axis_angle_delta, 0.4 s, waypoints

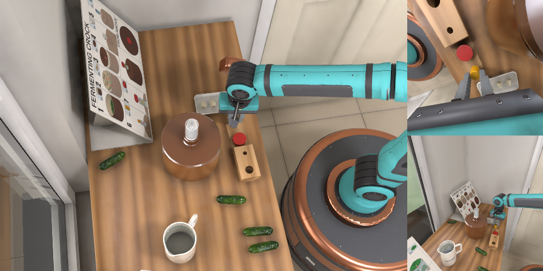R 566 -100 873, 0 0 -100, 100 1 0, 21. Camera 711 583 2224, -3 -42 -91, -100 0 4

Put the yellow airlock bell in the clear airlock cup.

position: 2.1 1.6 13.9; gripper: 0.0
